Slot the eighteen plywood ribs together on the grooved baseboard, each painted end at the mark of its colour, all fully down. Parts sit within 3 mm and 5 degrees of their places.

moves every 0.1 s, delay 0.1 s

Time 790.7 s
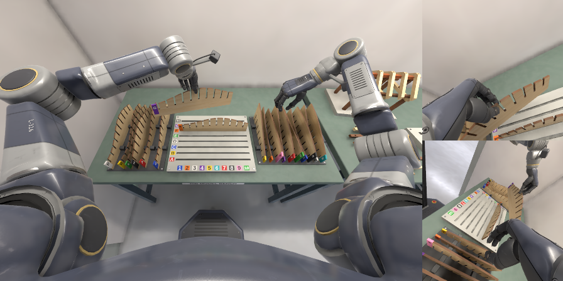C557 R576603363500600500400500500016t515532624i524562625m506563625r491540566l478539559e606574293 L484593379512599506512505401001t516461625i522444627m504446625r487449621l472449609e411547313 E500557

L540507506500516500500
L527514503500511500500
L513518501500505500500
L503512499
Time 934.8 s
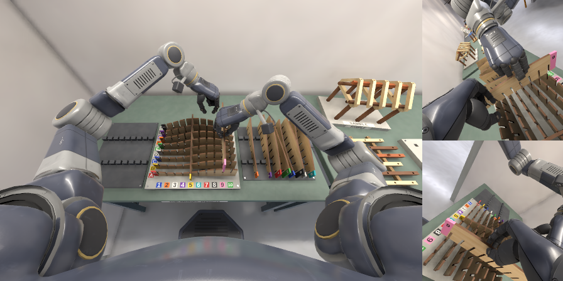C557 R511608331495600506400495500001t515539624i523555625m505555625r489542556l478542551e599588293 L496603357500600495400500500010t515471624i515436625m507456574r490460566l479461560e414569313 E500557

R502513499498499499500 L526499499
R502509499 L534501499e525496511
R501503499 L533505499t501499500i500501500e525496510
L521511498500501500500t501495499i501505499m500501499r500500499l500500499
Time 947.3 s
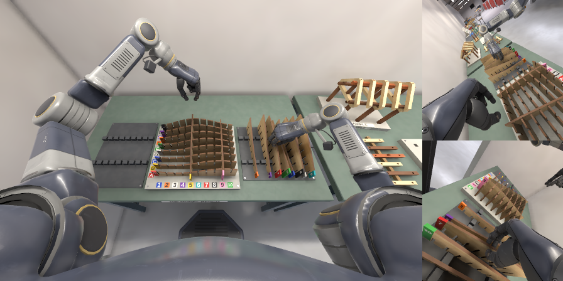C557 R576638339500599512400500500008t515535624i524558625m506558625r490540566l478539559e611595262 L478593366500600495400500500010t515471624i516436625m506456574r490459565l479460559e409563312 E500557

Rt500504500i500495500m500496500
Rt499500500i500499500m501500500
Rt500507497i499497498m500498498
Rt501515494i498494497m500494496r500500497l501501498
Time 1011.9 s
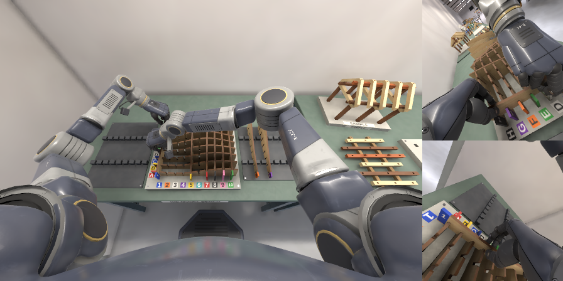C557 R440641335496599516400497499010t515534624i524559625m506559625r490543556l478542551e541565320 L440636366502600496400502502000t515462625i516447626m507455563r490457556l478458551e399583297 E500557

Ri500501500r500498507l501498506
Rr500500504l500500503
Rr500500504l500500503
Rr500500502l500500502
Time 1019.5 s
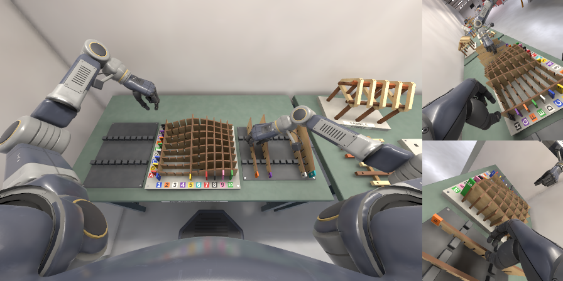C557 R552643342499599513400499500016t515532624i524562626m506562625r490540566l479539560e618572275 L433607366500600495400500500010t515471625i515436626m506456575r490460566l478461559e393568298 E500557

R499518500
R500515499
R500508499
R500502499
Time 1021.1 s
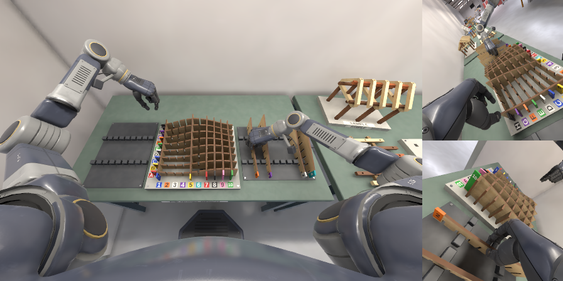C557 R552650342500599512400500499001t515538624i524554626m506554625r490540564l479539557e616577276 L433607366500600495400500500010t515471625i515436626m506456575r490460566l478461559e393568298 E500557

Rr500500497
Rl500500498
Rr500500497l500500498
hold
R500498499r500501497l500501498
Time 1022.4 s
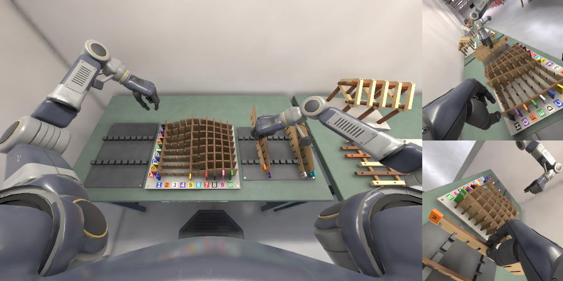C557 R552623342496598518400496500001t515538624i523553626m506554625r490542556l478542551e621563272 L433607366500600496400500500010t515471625i515436626m506456575r490460566l478461559e393568298 E500557

R475464499e498479513
R458480497e491484525
R449491497e486489532
R446497497e483491534 Le502501502
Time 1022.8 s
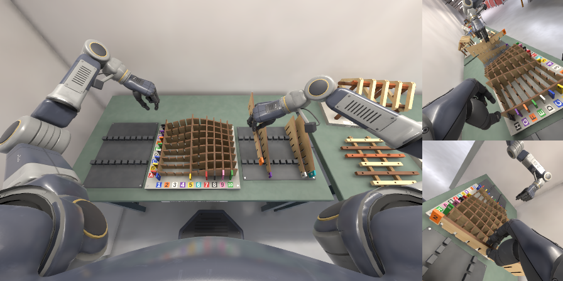C557 R542610341496598518400496500001t514538624i523553626m506554625r490542556l478542551e620556277 L433607366500600495400500500010t515471625i515436626m506456575r490460566l478461559e393568299 E500557

R446500497e479490536
R447500497501500501500e477490535
R447500496e472491536
R446499496e466490537
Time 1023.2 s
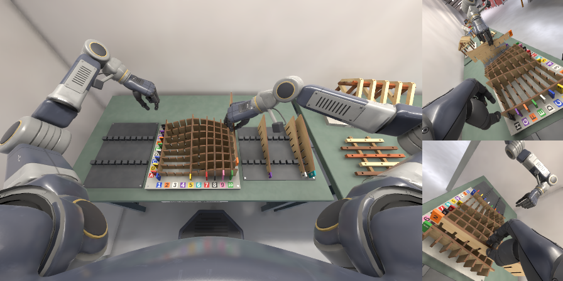C557 R519610341496598518400496500001t514538624i523553626m506554625r490542556l478542551e611552292 L433607366500600495400500500010t515471625i515436626m506456575r490460566l478461559e393569298 E500557

R446499496e463490535
R447499496e460490532
R448499497e458491529
R447499497e454495527
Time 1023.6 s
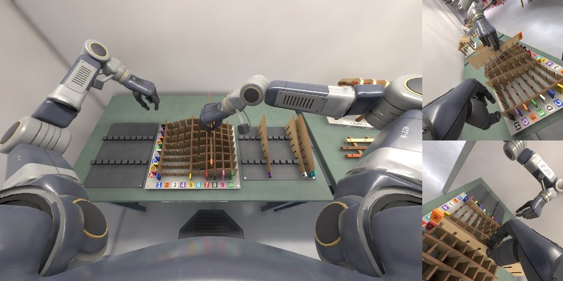C557 R492610339496598518400496500001t514538624i523553626m506554625r490542556l478542551e590545310 L433607366500600495400500500010t515471625i515436626m506456575r490460566l478461559e393568298 E500557

R447499496e454496523
R448499496e452496519
R448499497e449500516
R448501497e450503512
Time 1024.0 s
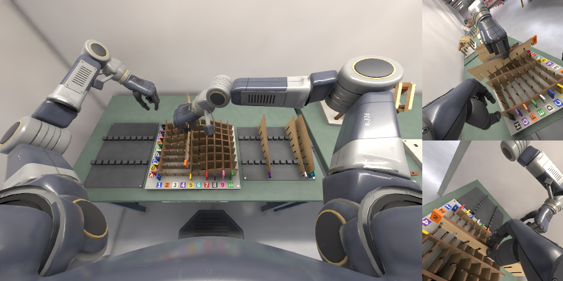C557 R469610338496598518400496500001t514538624i523553626m506554625r490542556l478542551e569544319 L434607366500600495400500500010t515471625i515436626m506456575r490460566l478461559e393569298 E500557

R453509496e455507508
R461518497e460513505
R478523498e474517503
R494523499e491514501
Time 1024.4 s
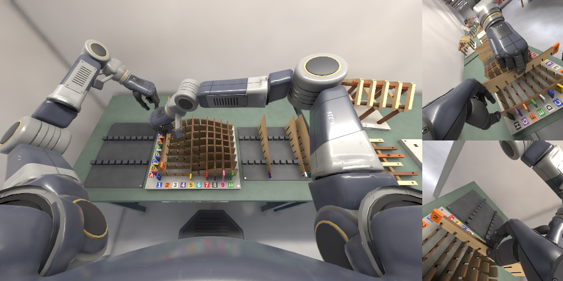C557 R451614338496598518400496500001t514538624i523553626m506554625r490542556l478542551e554546321 L434607366500600495400500500010t515471625i515436626m506456575r490460566l478461559e394569298 E500557

R502514499
hold
hold
hold
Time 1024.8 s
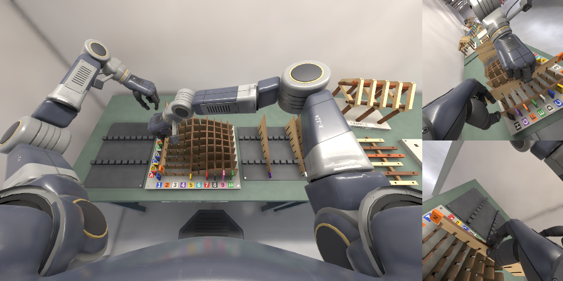C558 R448620338495598518400495500001t514538624i523553626m506554625r490542556l478542551e551549322 L434607366500600495400500500010t515471625i515436626m506456575r490460566l478461559e393569298 E500557

hold
hold
hold
R502499499
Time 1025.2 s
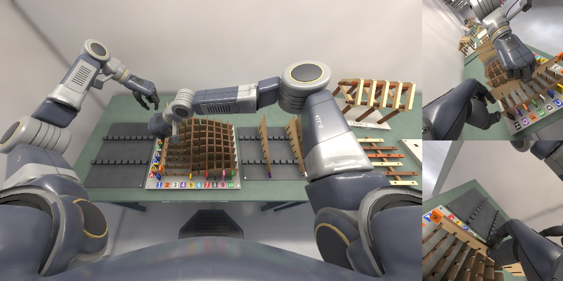C557 R449620338495598518400495500001t514538624i523553626m506554625r490542556l478542551e552549322 L434607366500600495400500500010t515471625i515436626m506456575r490460566l478461559e394569298 E500557

R502499499
hold
hold
R502503499498500501500 L515498499
R502506499497501503500 L529498499
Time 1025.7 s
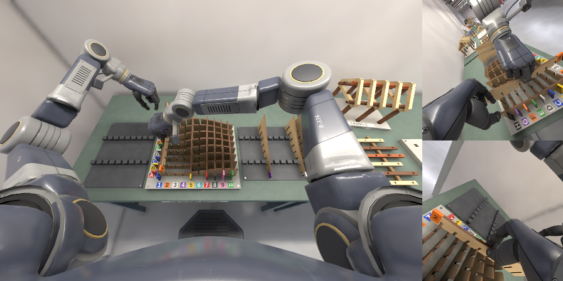C557 R449620338495598518400495500001t514538624i523553626m506554625r490542556l478542551e552549322 L434607366500600495400500500010t515471625i515436626m506456575r490460566l478461559e394569298 E500557

R502506499497501503500 L537501500499500501500
R502505499497501503500 L535505500t500498500i500501500e511501509
L523511499
L508517498i500502500
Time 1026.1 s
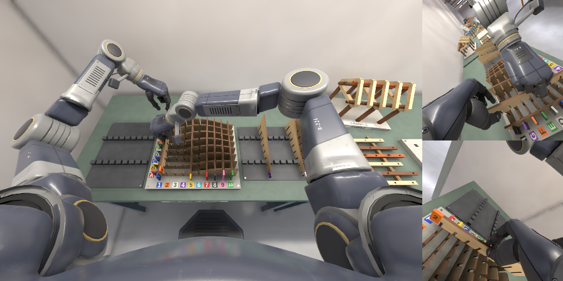C557 R449623338492599513400492502001t514538624i523553626m506554625r490542556l478542551e553554322 L447608366499600494400499500010t515471625i515436626m506456575r490460566l478461559e397570301 E500557

R500500498500500500500 L500520498t500498500
L499518498
L500510499
L502503499
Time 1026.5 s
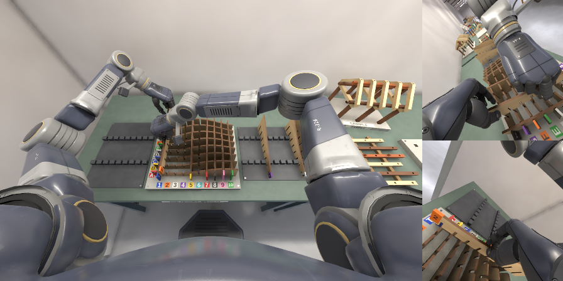C557 R449624338491599513400491502001t514538624i523553626m506554625r490542556l478542551e554555322 L449616366500600494400500500006t515468625i515438626m506456575r490460566l478461559e399574301 E500557

hold
Lt500495500i501505500
Li501506500
Lt500494500i501506500
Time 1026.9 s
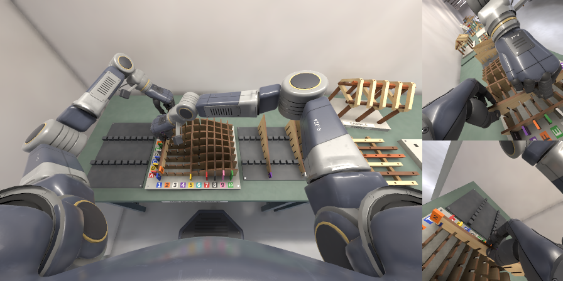C557 R449624338491599513400491502001t514538624i523553626m506554625r490542556l478542551e554555322 L449617366500600494400500500005t515467625i516439626m506456575r490460566l478461559e398575301 E500557

Lt499494500i500506500
Lt499495500i500506500
Lt500496498i500505498m500500499
Lt501488495i502513494m501500497r500500498l501500498
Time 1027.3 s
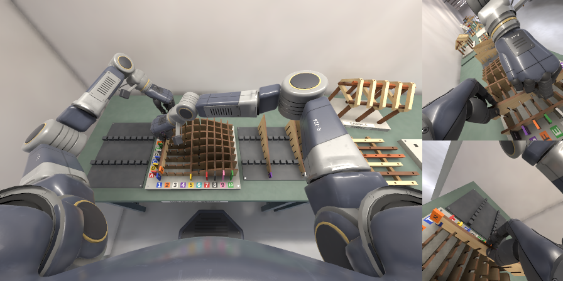C557 R449624338491599513400491502001t514538624i523553626m506554625r490542556l478542551e554555322 L449617366500600495400500500000t515462625i516444627m506456575r490460566l478461559e399575301 E500557

Lt503480491i504517491r500500497
R501499499 Lt503478491i504518491m500500497l501499497
Lt502478492i502520491m500500497r500500497
Lt501480492i499521491m500500497r500500497l501500498
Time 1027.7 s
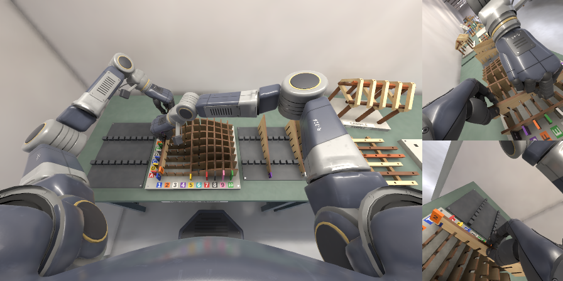C557 R449624337491599513400491502001t515538624i523553626m506554625r490542556l478542551e554555322 L449617366500600495400500500000t517461624i521445626m507456572r490460563l479461557e398575301 E500557

Lm500500497l500500498
Lt504480492m500500497r500500497l500500498
hold
Lm500500497r500499497l500499498
hold
Lm500500497l500499498
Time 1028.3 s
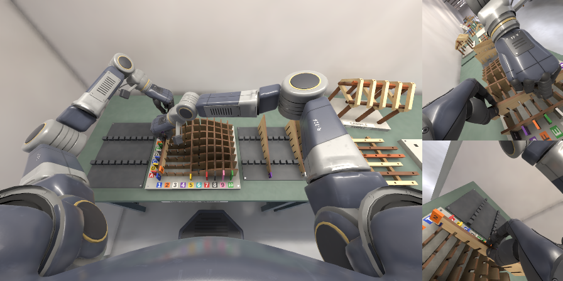C557 R449624338491599513400491502001t514538624i523553626m506554625r490542556l478542551e554555322 L449617366500600494400500500000t514461624i516446626m506456566r491460558l479460553e398575301 E500557

Lr499499499l500499498
hold
Lt505480492m500499499r499499499
hold
hold
L502499499i504520491r500498499
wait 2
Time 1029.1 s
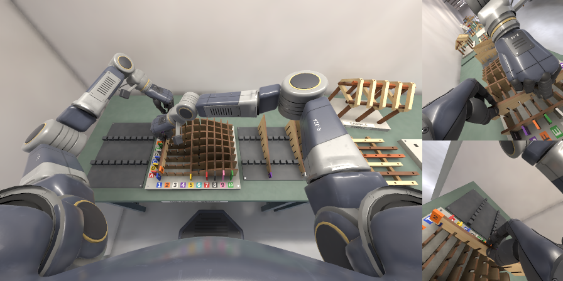C557 R449624338491599513400491502001t514538624i523553626m506554625r490542556l478542551e554555322 L449617366500600494400500500000t515461624i516446626m506455563r490458556l478458551e399575301 E500557

hold
R500500498 L501500499
R500503497 L500503498
R500510497 L500510498
R501517498 L501517499
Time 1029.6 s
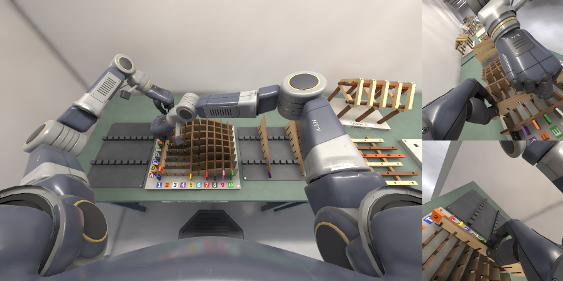C557 R449626338491599513400491502001t514538624i523553626m506554625r490542556l478542551e553556322 L449619366500600495400500500000t515461624i516446626m506455563r490457556l478458551e399576300 E500557

R501520498 L502521499
R501520498e495510499 L501521499501501500500e503507500
R501519498 L500520499
R501518498 L500518499500500500500
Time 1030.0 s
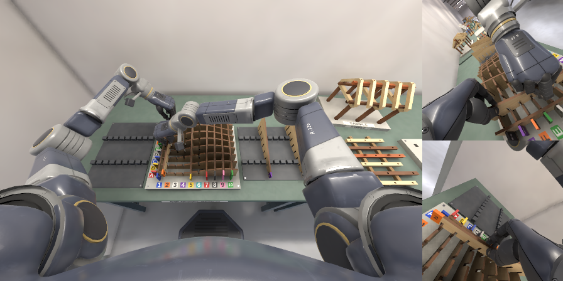C557 R449634338491599513400491502001t514538624i523553626m506554625r490542556l478542551e552560322 L449626366500600495400500501000t515461624i516446626m506455563r490457556l478458551e399578300 E500557

R501516498 L501517499
R501515498t502515495i499492497m500493497r500501500 L501515499
Rt501505499i500497499m500498499 L501509500
R501502499t500499500i500501500m500501500r500499500
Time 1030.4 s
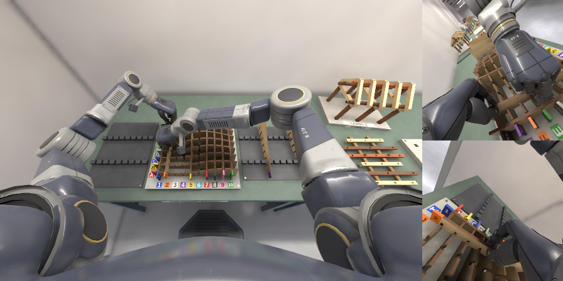C557 R449641338491599513400491502001t514538624i524553626m506554625r490543556l478542551e551564321 L449633366500600495400500501000t515461624i516446626m506455563r490457556l478458551e401581300 E500557

Rt500498500i500502500m500502500r500499500
Rt500497500i500504500m500503500 L501499499
Rt500497500i500505500m500504500
Rt501496500i499507500m500505500r500500503l500499504
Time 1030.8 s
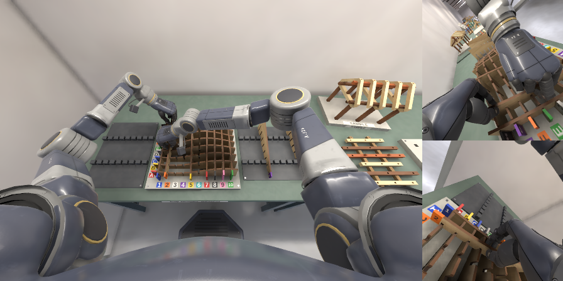C557 R449641337491599513400491502007t514534625i524556626m506557626r490542556l478542551e551565321 L449634366500600495400500501000t515461624i516446626m506455563r490457556l478458551e401582300 E500557

Rt501499500r500499503l500499503
Ri500502499r500499507l501498506
R501499499l500500503
Rl500500503
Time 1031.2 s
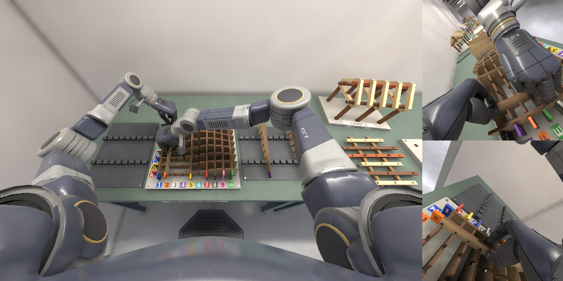C557 R449641338491599513400491502014t515533625i523561626m506561626r490541561l478540556e551565321 L449634366500600495400500501000t515461624i516446626m506455563r490457556l478458551e401582300 E500557

Rr500500502l500500502
Rr500500502
Rr500500502
Rl501500501
R501498498i500499500m500499500
R501490496500500499500
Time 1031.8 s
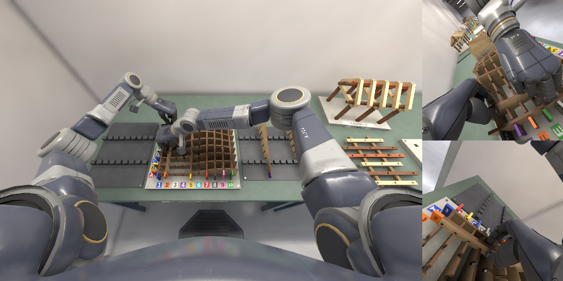C557 R449641338491599513400491502013t515533625i524561625m506561626r490541565l479540559e551565321 L449634366500600495400500501000t515461624i516446626m506455563r490457556l478458551e401582300 E500557

R501484493499500499500t500503500i500497500m500497500l500499501
R501488484498500498500t501505499i500499500m500498499e499487501
R502496475497499496500t500504500i500497500m500497500e495488501
R501500470497499496500t500504499i500499500m500498499e491489501
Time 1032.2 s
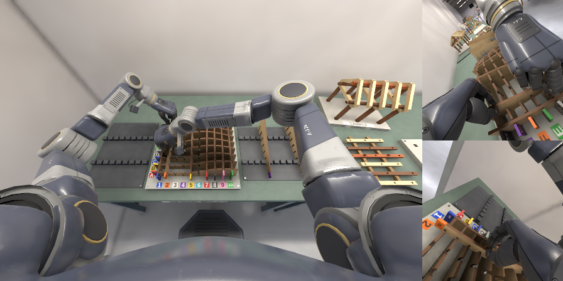C557 R449637331495599510400495502007t515537624i524559625m506558625r490541566l478539560e550560322 L449634366500600495400500500000t515461624i516446626m506455563r490457556l478458551e401582299 E500557

R501502471497499496500t501508497i499496498m500496498r500500498l501501498e494494500
R501505477497499497500t500504500i500495500m500495500r500500501l501500500e493497500
R502509485498499498500i500497501m500497501r500500501e495503500 L501500499
R502511492i500498501m500498501l500500501e497507499 L501504499
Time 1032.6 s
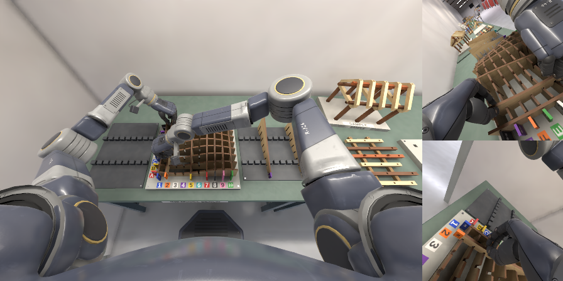C557 R449638322499600506400499501000t516542623i524555625m506554625r490540565l479539559e548557322 L449634366500600495400500500000t515461624i516446626m506455563r490457556l478458551e401582300 E500557

R501510497t500501500i500497500 L501508499
R501511499500500500500t500506498i499496499m500496499r500500499l500500499 L501512499
R501512499t501513495i499493497m500493497r500500497l500500497 L501514499
R501511500t502518492i498491496m499489495l501500497 L501512500
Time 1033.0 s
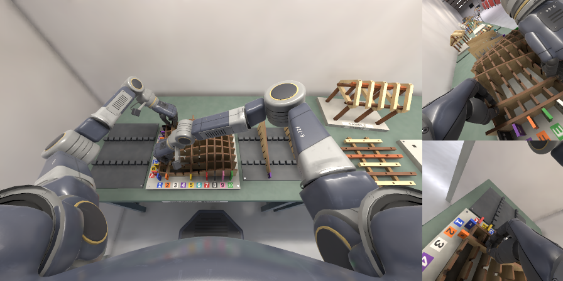C557 R449645321500600506400500500000t515544623i523552625m506553626r490541565l479539559e546562322 L449639367500600495400500500000t515461624i516446626m506455563r490457556l478458551e402584300 E500557

R502512499t501509497i499495498m500494497r500500497 L501511499
R503508499t501500500i499499500m500498499r500500497l501501497 L501507499
Rt501502499i499498499m500497498 Lt504484494i503515494
R503502499t501504499m500497499r500500497 Lt502495498i501505498
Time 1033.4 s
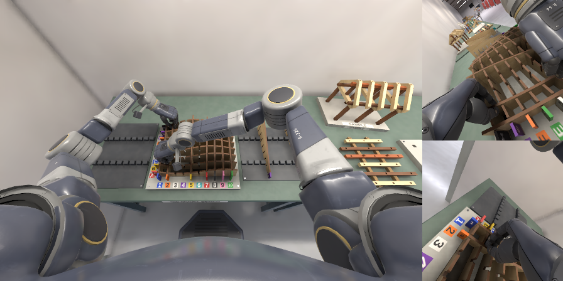C557 R449647322499600506400499500000t515544623i524552625m506552625r490540562l479540555e546564321 L449641367500600495400500500000t515461624i516446626m506455563r490457556l478458551e403585300 E500557

R503498499m500497499r500501499l500501499 L501501499t500501500i500499500
R503495499t501502499i500499499m500499499r500500501l500500501 L502499498t500502500i499498500
R503492499t500496500i500502500m500502499l501499502 L501498498t500503500i499497500
R502490499t500488501i501510501m500509500r500498503l501498503e501493502 Lt500504500i499496500
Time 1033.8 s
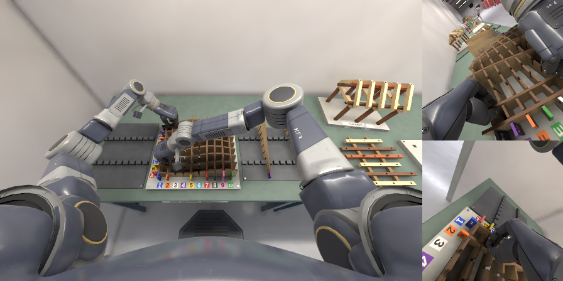C557 R450646321500600506400500500000t515543623i524553625m506553625r490541561l479540555e547563321 L449641366500600495400500500000t515464624i516443626m506455563r490457556l478458551e403585299 E500557

R501491498t500488502r500499503l500498503e499493501 Lt500504500i499495500m500502503r500502504l500501504e499501502
R500494498t500491501i500507500l500500502 Li500497500m500501504r500501503l500501503
Rr500500502l500500502 L501498499t500501500m500501508r500502507l501502506
Lr500501504l500501503
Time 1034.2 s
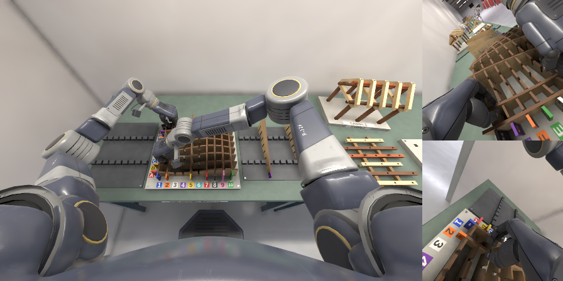C557 R449642321500600506400500500015t515532625i524562625m506562625r490539564l479538558e547559322 L449639366500600495400500500004t515467624i516439626m507456566r490458559l478459554e402584299 E500557

Rr500501501l500500501 L502499499m500500503r500500504l500500503
Rr500501501 Lm500500502r500500502l500500502
Lm500500502r500500502
R501497498 L501497499t500502500i499498500
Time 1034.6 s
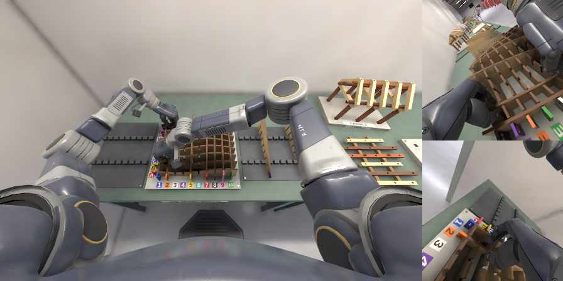C557 R449642321500600506400500500016t515532624i524562625m506562625r491540566l479539559e547559322 L449639366500600495400500501004t515467624i516439626m507457571r490459564l478460558e402584299 E500557

R501485498 L501486499m500500502r500500502l501500501
R502471499 L501472499r500501501
R507459500e512477501 L501462498r500501501e498492503
R515456500e519474500 L501458498l500500501e494481504
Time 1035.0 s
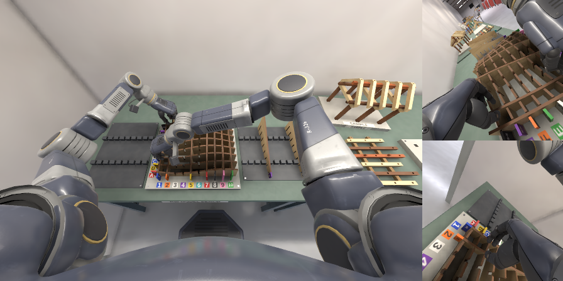C557 R450634321500600506400500500016t515532624i524562625m506562625r491540566l479539559e548556322 L449631366500600495400500501007t515469624i515438626m507457574r490459566l479461559e401582299 E500557

R532469502e533481498 L501457498e493475505
R547487504501500500500e545491496 L501457499e495477505
R554497505e550497492 L502457499e498480505
R555500505e551500488 L502456499e500480506
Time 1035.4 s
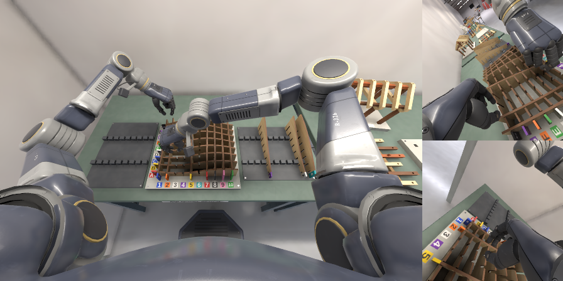C557 R465622323500600507400500500016t515532624i524562625m506562625r491540566l479539559e562546321 L449613366500600495400500500007t515469624i515437626m507457574r490460566l478461560e398573301 E500557

R554500505501500499500e550501484 L502456499e502479507
R554500505e549503480 L503458498t500501500i500499500e502478506
R554500505501500500500e550505475 L512463498
R553500504501500500500e547506472 L523471499500499500500t500502500i500498500
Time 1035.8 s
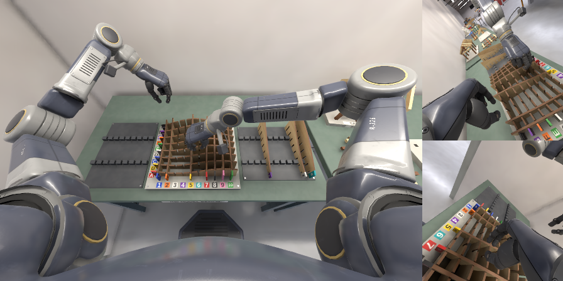C557 R488623326500600508400500500016t515532624i524562625m506562625r491540566l479539559e584546314 L450595366500600495400500500007t515469624i515437626m507457574r490460566l478461560e397564303 E500557

R554500505e545510468 L533483499t500501500
R554500505501500499500e542509465 L538494499t500501500
R554500505e537510463 L536500499
R553499505501500500500 L529500499
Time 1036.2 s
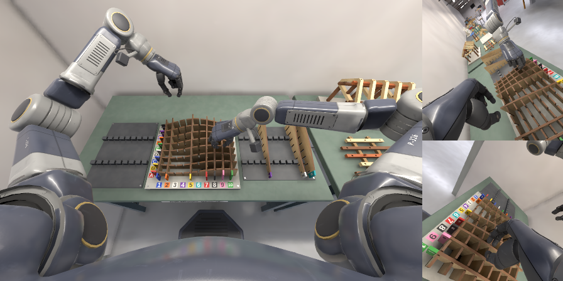C557 R511623328500599510400500501016t515532624i524562625m506562625r491540566l479539559e604550300 L464589366500600495400500500009t515471624i515436626m507457574r490460566l478461560e402560307 E500557

R553500505501500500500e529512461 L516500499
R553500505502499499500e523509462
R553499505e518507465
R552499506501500499500e515509466
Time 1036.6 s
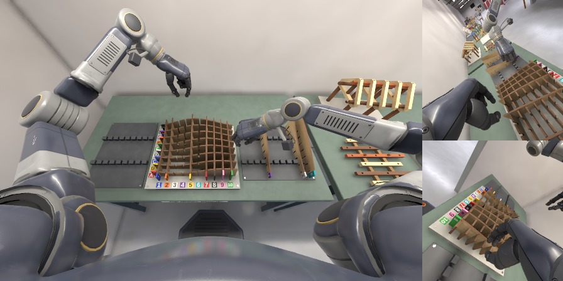C557 R535623331500599512400500500016t515532624i524562625m506562625r491540566l479539559e617554281 L470589366500600495400500500010t515471624i515436626m507457574r490460566l478461560e405560310 E500557

R552500506e512508469
R553500505501500500500e508505474
R553500505e506507477
R553500505501500499500e504505482
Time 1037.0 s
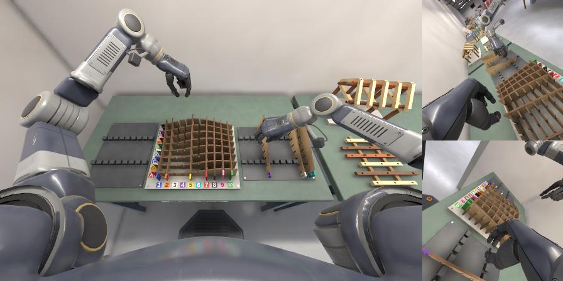C557 R558623334499599514400499500016t515532624i524562625m506562625r491540566l479539559e623557267 L470589366500600495400500500010t515471624i515436626m507457574r490460566l478461560e405560310 E500557

R552500505501500499500e503504485
R552499505501500499500e502502489
R552499505501500499500e501501494
R553499506e500502498
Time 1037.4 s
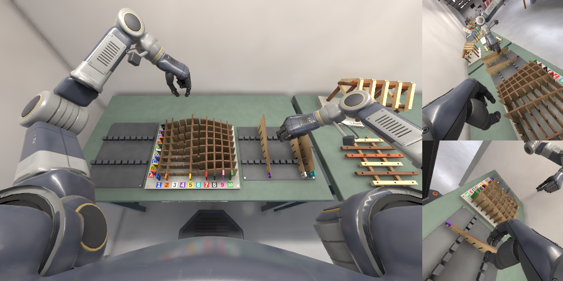C557 R581622336500599515400500500016t515532624i524562625m506562625r491540566l479539559e625559259 L470588367500600495400500500010t515471624i515436626m507457574r490460566l478461560e405560310 E500557

R553499506501500500500e499503503
R551501505e498503507
R550505505501500499500e498502512
R546511504e497504515
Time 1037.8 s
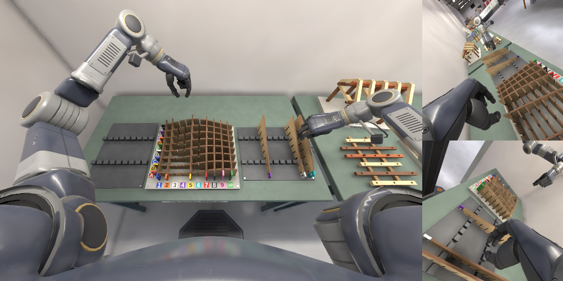C557 R604624339499599517400499500016t515532624i524562625m506562625r491540566l479539559e624561259 L470589367500600495400500500010t515471624i515436626m507457574r490460566l478461560e405561310 E500557

R531518503501500499500
R514522501
R503516499
hold
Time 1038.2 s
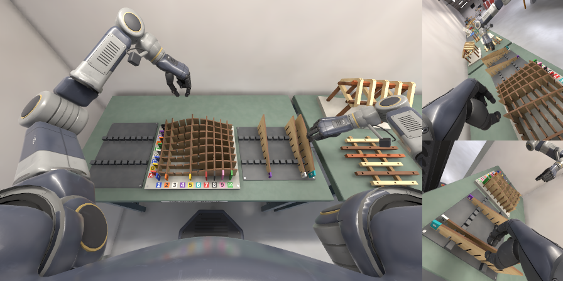C557 R616631340499598518400499500016t515532624i524562625m506562625r491540566l479539559e623564263 L470589366500600495400500500010t515471624i515436626m507457574r490460566l478461560e405560310 E500557

hold
hold
hold
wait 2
R498499499 L498500499
